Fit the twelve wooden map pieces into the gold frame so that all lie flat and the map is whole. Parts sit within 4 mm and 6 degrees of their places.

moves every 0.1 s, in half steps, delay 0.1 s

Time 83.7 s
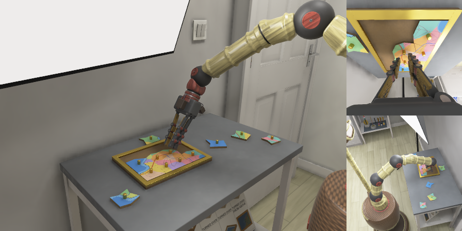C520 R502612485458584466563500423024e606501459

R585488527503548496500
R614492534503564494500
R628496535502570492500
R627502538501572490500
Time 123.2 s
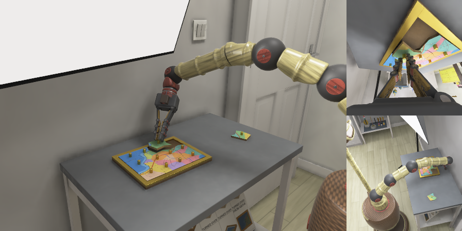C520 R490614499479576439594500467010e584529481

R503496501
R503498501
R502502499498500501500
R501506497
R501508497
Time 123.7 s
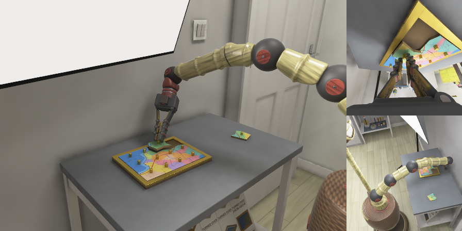C520 R489614499479576438594500467010e584529481

R502506499
R504506498
R503506496
R500504496
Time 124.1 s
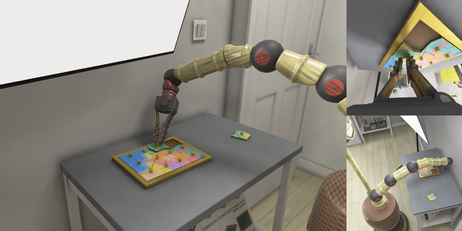C520 R489617499479576438595500467010e584530481

R500502496
hold
Re489512508
hold
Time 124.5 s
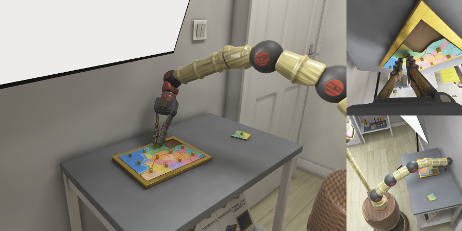C520 R489618498479576438594500467010e583531481

hold
R503496501500498500514
hold
hold
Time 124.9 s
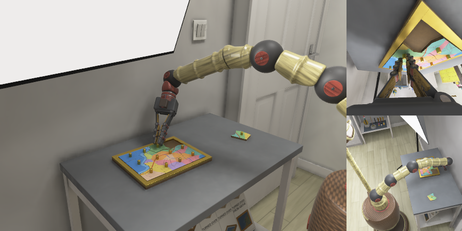C520 R489617498479576438595500468010e583531481

R504496498
hold
hold
hold
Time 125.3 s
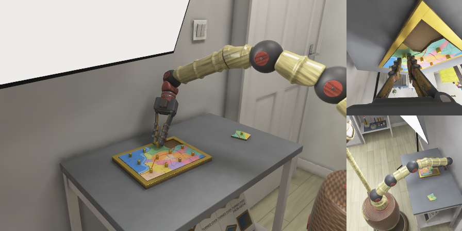C520 R489617498479576438595500468021e583531481

hold
hold
R503482501
R504462500
R511456503501506502500
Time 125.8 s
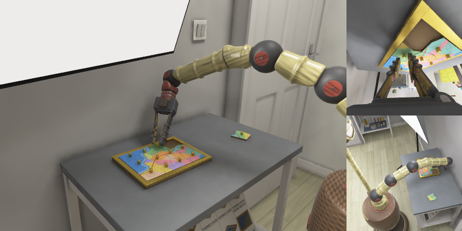C520 R489616498479576438595500468024e583531481

R521468505503516501500
R541482512504534498500
R559490520507550496500
R576492527508564493500
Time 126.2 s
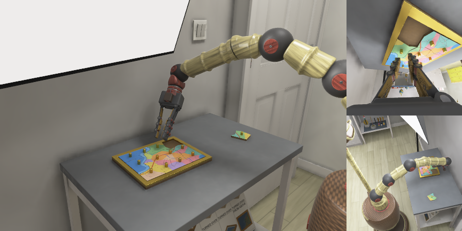C520 R495611500468577446586500449024e593515477

R584492525510570493500
R587494526509574488500
R584496525508574486500
R581498527507574487500
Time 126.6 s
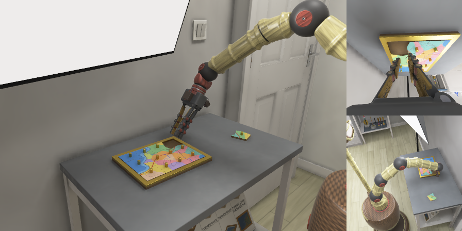C520 R510610505452582468556500417024e607500470

R580502525506572485500
R580504525503572485500
R577508524501574486500
R575508525500572487500
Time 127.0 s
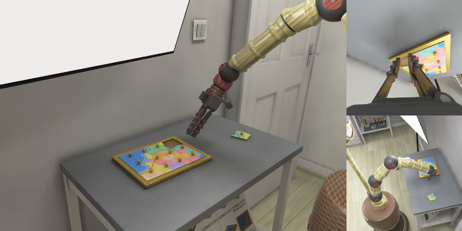C520 R526612510450587496509500400024e620488459

R570504524500568487500
R565500524498564488500
R563500523497562490500
R561500524495560491500
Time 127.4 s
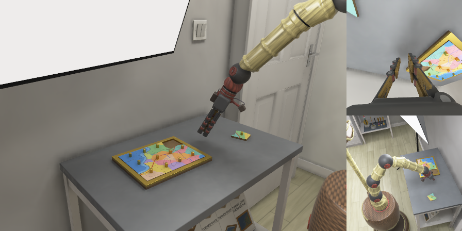C520 R540613515460590516463500407024e626483452

R563500523495562491500
R564498526495564491500
R567498527496566493500
R571498530495570496500
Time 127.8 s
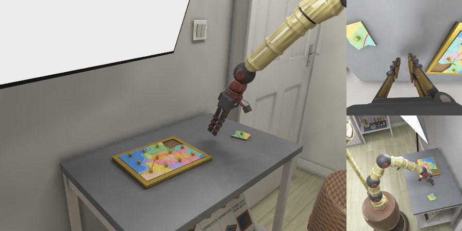C520 R552614519474593527427500431024e629480450

R576500531495574496500
R580500534495576496500
R578498535498576496500
R577498533498576496500
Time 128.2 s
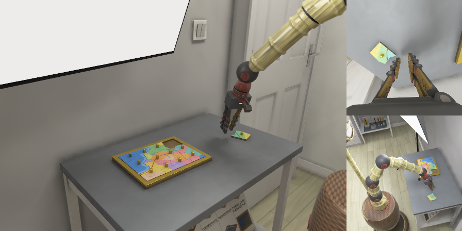C520 R567614525491594533403499475024e631480450

R574498531498572496500
R565498528496564497500
R550498525499550498500
R535498518499534498500
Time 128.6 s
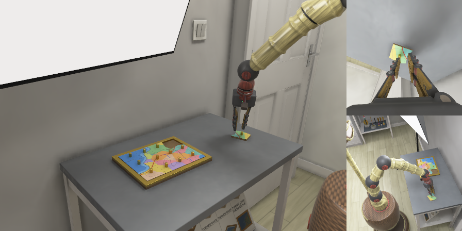C520 R582614532508595531403500525024e631481453

R519498510499518498500
hold
hold
hold
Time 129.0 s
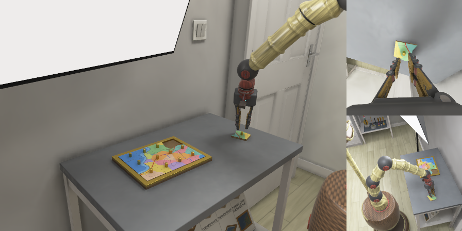C520 R584615533511595530406501533024e631482454

hold
hold
R501498497
hold
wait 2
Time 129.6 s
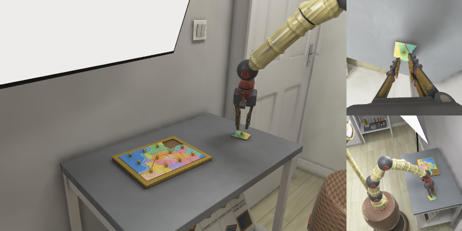C520 R584615533511595530405501533024e631482454

R502506499
R503516501
R503524501
R503522501
R504516498
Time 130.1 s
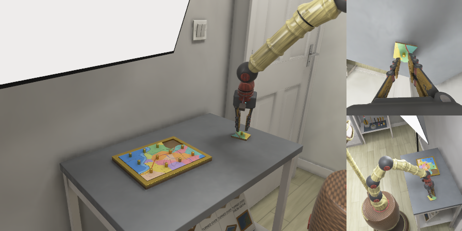C520 R584618533511595530405501533024e630483456

R502508499
R502502499
hold
hold
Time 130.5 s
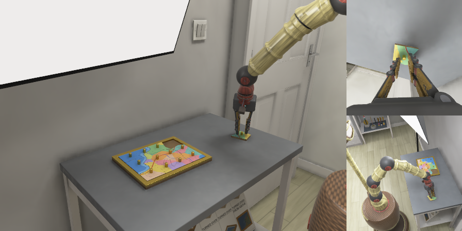C520 R584621533511595530405501533024e629484457

hold
R502498499500500500483
hold
hold
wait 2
